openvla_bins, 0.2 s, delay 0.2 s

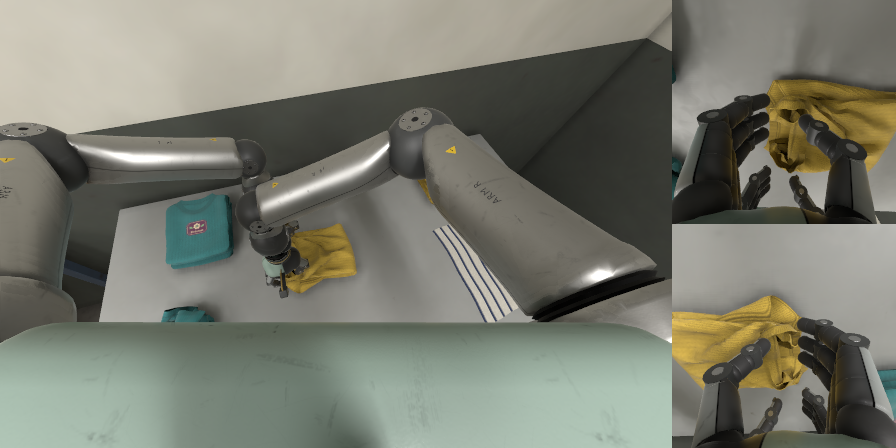R -133 139 690, 0 49 87, -96 23 -13, 31, tips 0 -25 145, 23 24 147, 0 24 147, -23 24 147. L -170 37 750, 0 50 87, 96 -24 13, 34, tips 0 26 145, 23 -24 147, 0 -25 147, -23 -25 147. Base. Head 0 60. Camera 1549, 0 -49 -87

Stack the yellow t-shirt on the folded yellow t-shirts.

130 123 122 128 128 128 75 128 127 128 128 129 128 128 129 128 128 129 128 130 123 121 128 128 128 80 128 129 128 128 127 128 128 127 128 128 127 128 128 128 128 128 128
